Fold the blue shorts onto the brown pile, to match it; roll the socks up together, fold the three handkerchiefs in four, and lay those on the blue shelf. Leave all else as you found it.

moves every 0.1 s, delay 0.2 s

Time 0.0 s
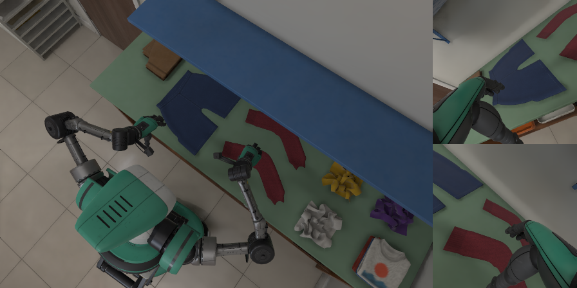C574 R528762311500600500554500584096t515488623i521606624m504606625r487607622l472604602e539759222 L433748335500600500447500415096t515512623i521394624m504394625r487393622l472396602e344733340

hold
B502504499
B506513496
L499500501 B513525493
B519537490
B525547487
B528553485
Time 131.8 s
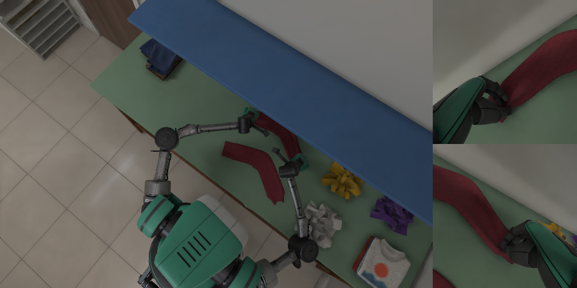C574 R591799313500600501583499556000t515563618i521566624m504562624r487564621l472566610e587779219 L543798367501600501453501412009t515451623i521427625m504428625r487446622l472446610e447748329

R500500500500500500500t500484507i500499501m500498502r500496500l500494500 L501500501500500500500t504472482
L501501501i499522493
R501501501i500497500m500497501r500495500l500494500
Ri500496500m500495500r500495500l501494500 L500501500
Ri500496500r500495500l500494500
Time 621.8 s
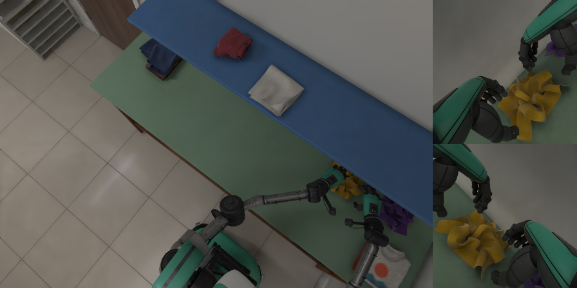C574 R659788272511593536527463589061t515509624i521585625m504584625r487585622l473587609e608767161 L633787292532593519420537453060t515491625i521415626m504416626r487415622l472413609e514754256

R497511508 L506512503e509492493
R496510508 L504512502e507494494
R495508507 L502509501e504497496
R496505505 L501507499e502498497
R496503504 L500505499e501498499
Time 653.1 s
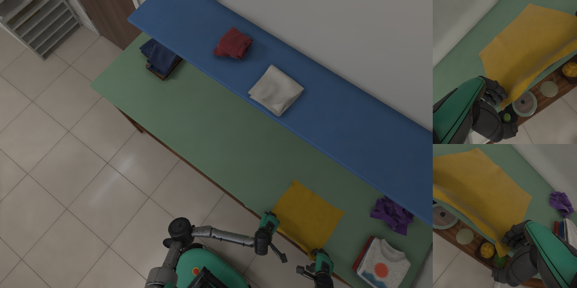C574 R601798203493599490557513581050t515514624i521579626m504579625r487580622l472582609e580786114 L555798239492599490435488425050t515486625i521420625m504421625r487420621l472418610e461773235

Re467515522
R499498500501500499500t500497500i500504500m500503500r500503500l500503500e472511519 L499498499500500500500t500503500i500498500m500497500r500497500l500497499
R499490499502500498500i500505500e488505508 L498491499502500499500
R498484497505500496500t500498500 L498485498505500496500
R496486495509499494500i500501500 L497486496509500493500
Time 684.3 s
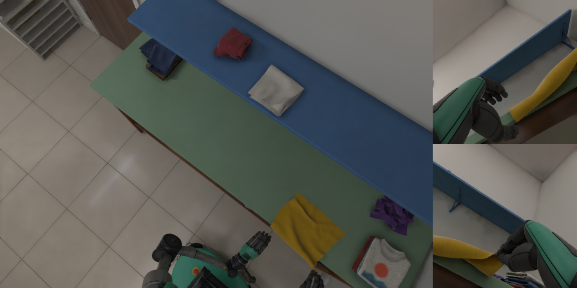C574 R600794191550514586507401512000t513542624i520548625m504548625r487547621l472549609e533795077 L554806228567515573489599489057t515489625i521417626m504417625r487417621l473416609e444791218

R500499500
hold
L500499500t500498500i500502500m500503500r500503500l500502500
L500495500498500502500t500497500i500501500m500501500
R500500501 L501490500495500504500t500492499i500504499m500502499
R501500502500499500500 L501485500491499507500t500499500i500501500m500501500
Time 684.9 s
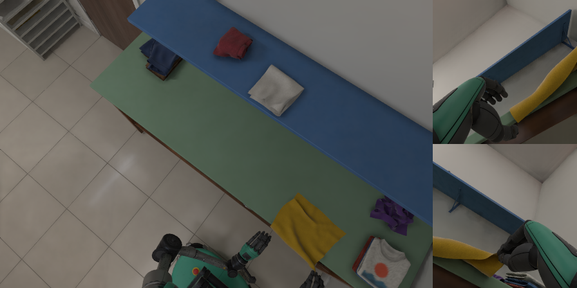C574 R600794190550513586506401512000t513542624i520548625m504548625r487547621l472549609e533794076 L554806228567516573489599489055t515488625i521418626m504419625r487419621l473417609e444791218

R501501503 L502481499488499509500t500494499i500504499m500503500
R502501503 L502480499487500511500t500502500i500501500m500501500
R501500503 L502481499488500511500i501500500
R501500502 L501484500488500510500i500499500m500499500
R501501502 L502486500488499510500i500499500e501497505
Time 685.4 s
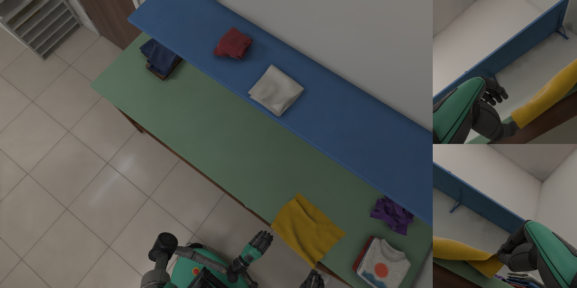C574 R601794191549513586506401512000t513542624i520548625m504548625r487547621l472549609e534795077 L554799227563536569476593473046t515483624i521422625m504421625r487420621l473417609e440789220

R502501502 L502489501488499511500
R502501502 L503491502488500511500
R501501502 L503492502487500511500
R501501502 L504492503487500510500
R501501502 L504493504488499511500
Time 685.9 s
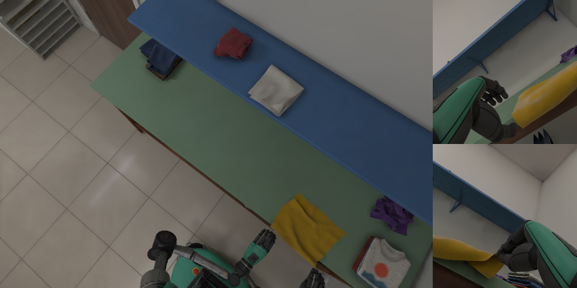C574 R602795193549513586506401512000t513542624i520548625m504548625r487547621l472549609e535795079 L555794227551564557458577453050t515485624i521420625m504420625r487420621l473417609e441788222

R501501502 L504494505488499511500
R501501502 L505494504488500511500
R501501501 L505495505488500511500e518495506
R501501501 L505496505487499511500e520495506
R501501501 L505496506487499511500
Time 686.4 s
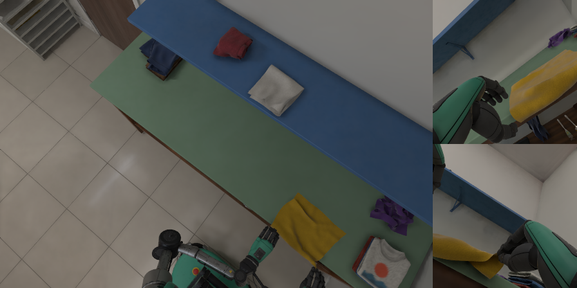C574 R602795194549513586506401512000t513542624i520548625m504548625r487547621l472549609e536796080 L557792229538582543446558439050t515485624i521420625m504420625r487420621l473417609e446788223

R501501502 L506497505487500511500
R501501502 L506498506488500511500
R500502502 L507499507488500511500
R500502501 L507500508488500510500
R500501501 L508502509487500510500
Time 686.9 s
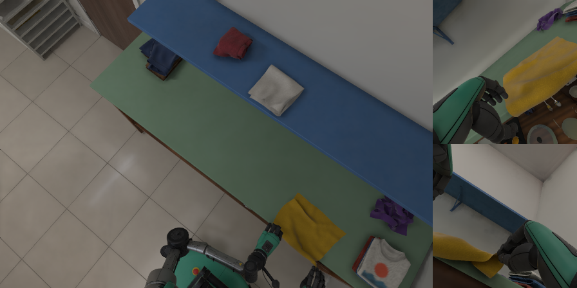C574 R603796195549513586506401512000t513542624i520548625m504548625r487547621l472549609e536796080 L559791230520595523437531428050t515485624i521420625m504420625r487420621l473417609e457785225

R501501501 L508504509487499511500
R501502502 L508504509488500511500
L507505507489500510500e518486507
R500501501 L505508505491500508500e510486509
R500501501 L502510503494500505500e504491507
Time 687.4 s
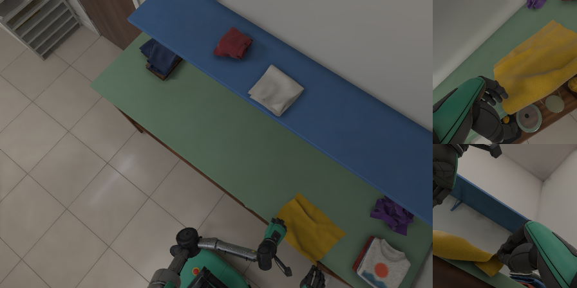C574 R603797195549513586506401512000t513542624i520548625m504548625r487547621l472549609e537797081 L562792234501600501434501425050t515485624i521420625m504420625r487420621l473417609e468781225

L501511502497500502500e500498502
L500511501
L500507500
hold
L500500500
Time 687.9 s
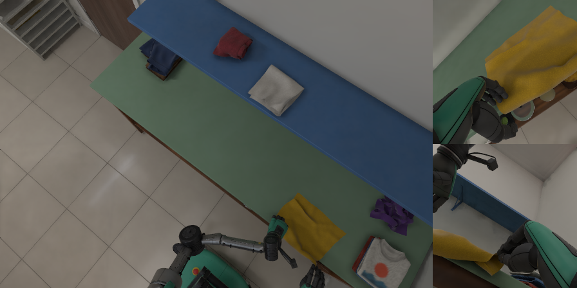C574 R603797196549513586506401512000t513542624i520548625m504548625r487547621l472549609e537797082 L563797235492599491435488425050t515486624i521420625m504420625r487420621l473417609e471778227

hold
hold
L500501500
L500502500
L501503501
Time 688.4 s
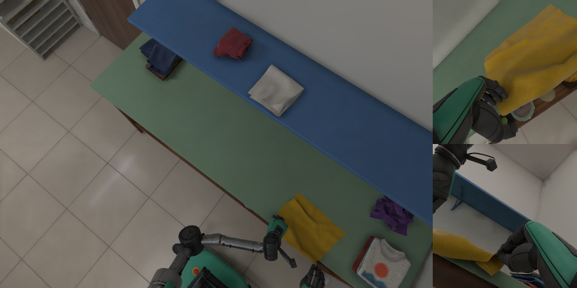C574 R603797196549513586506401512000t513542624i520548625m504548625r487547621l472549609e537797082 L563798235493599491435488425050t515486624i521420625m504420625r487420621l473417609e470778227

L502503504
L502502505m500499501
R501500501 L502502506i500497501
L503502507
L503503508i500495501m500497501
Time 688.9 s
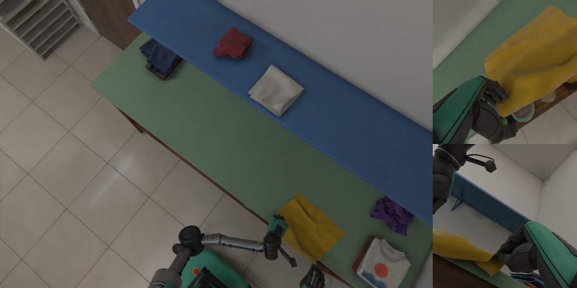C574 R603797195549513586506401512000t513542624i520548625m504548625r487547621l472549609e537797082 L564798236493599491435489425048t515486624i521424625m504422625r487420621l473417609e471778227

L503503507i500493501m500496501
L502503506i500492500m500495501
L502503506i499491500
L501503505i499490500m500495501
Lm500494501
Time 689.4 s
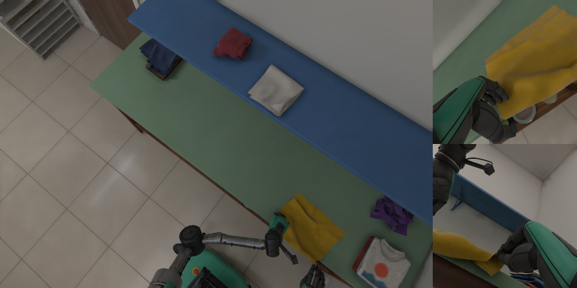C574 R603797196549513586506401512000t513542624i520548625m504548625r487547621l472549609e537797082 L565798238493599491434489425047t515486624i521424625m504423625r487420621l473417609e472777227

Li500492500
Li500492500m500494501
Li501493501
hold
L500503502m500495502
